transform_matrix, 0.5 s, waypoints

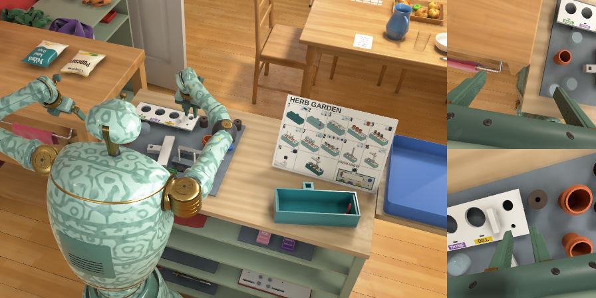R 646 -51 102, 15 1 -99, -1 -100 -1, 28. L 361 331 226, 44 0 -90, 0 -100 0, 110. Base. Camera -709 -620 1391, 67 21 -72, 31 -95 2
right matrix: 0.988 -0.010 0.152 0.646 -0.011 -1.000 0.007 -0.051 0.152 -0.009 -0.988 0.102; gripper: 0.028
left matrix: 0.897 0.001 0.442 0.361 0.000 -1.000 0.001 0.331 0.442 -0.001 -0.897 0.226; gripper: 0.110
base: 0.000 0.000 0.000

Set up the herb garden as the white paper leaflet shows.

right matrix: 0.987 0.010 0.159 0.668 0.009 -1.000 0.011 0.007 0.159 -0.009 -0.987 0.080
left matrix: 0.897 0.000 0.443 0.361 0.000 -1.000 0.000 0.332 0.443 0.001 -0.897 0.226
